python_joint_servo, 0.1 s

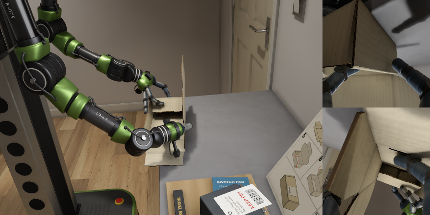R joints 10 -2 56 -63 49 -82, 492 -99 818, 34 81 -48, -90 14 -40, 64, tips 0 -21 147, 12 34 148, -12 86 142. L joints -25 -23 91 -74 -35 -32, 437 105 841, 63 -41 -66, 60 80 8, 83, tips 0 32 145, 12 -105 127, -12 -31 146. Torso joints 763. Base. Camera 454 -1041 1423, -3 88 -47, 100 -2 -9
right.servo_j([0.180, -0.036, 0.969, -1.092, 0.863, -1.437])
right.gripper.move(0.064)
right.move_thumb(0.000, -0.021, 0.147)
right.move_index(0.012, 0.034, 0.148)
right.move_middle(-0.012, 0.086, 0.142)
left.servo_j([-0.439, -0.400, 1.586, -1.295, -0.609, -0.564])
left.gripper.move(0.083)
left.move_thumb(0.000, 0.032, 0.145)
left.move_index(0.012, -0.105, 0.127)
left.move_middle(-0.012, -0.031, 0.146)
torso.move(0.763)
base.move(0.000, 0.000, 0.000)

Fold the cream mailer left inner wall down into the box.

right.servo_j([0.176, -0.033, 0.942, -1.051, 0.885, -1.508])
right.gripper.move(0.065)
right.move_thumb(0.000, -0.020, 0.146)
right.move_index(0.012, 0.037, 0.147)
right.move_middle(-0.012, 0.094, 0.136)
left.servo_j([-0.481, -0.347, 1.622, -0.973, -0.809, -0.948])
left.gripper.move(0.081)
left.move_index(0.012, -0.105, 0.126)
left.move_middle(-0.012, -0.029, 0.144)
